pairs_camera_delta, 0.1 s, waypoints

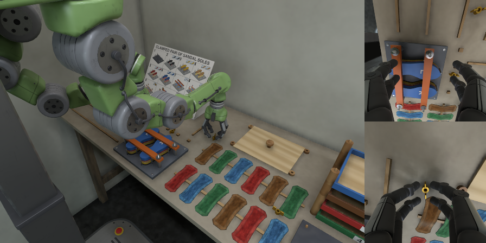R 144 55 1075, 1 81 59, 92 22 -32, 19, tips 19 -17 147, 18 17 147, -18 17 147, -18 -17 147. L -175 -11 1030, 1 81 59, 62 -47 63, 110, tips 19 63 147, 18 -63 147, -18 -64 147, -18 63 147. Base. Camera 709, -1 -81 -59

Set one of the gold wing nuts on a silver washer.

R: position x=+0 y=+7 z=+5 rotation rx=+0.1 ry=+0.4 rz=+0.2 grip=-10 thumb thumb_x=+0 thumb_y=+6 thumb_z=-2 index index_x=+0 index_y=-9 index_z=-3 middle middle_x=+0 middle_y=-9 middle_z=-3 ring ring_x=+0 ring_y=+9 ring_z=-3 | L: position x=+25 y=-2 z=+11 rotation rx=+0.2 ry=-9.5 rz=-7.3 grip=-14 thumb thumb_x=+0 thumb_y=-6 thumb_z=+0 index index_x=+0 index_y=+11 index_z=+0 middle middle_x=+0 middle_y=+11 middle_z=+0 ring ring_x=+0 ring_y=-11 ring_z=+0 | base forward=+0 left=+0 turn_left=+0.0
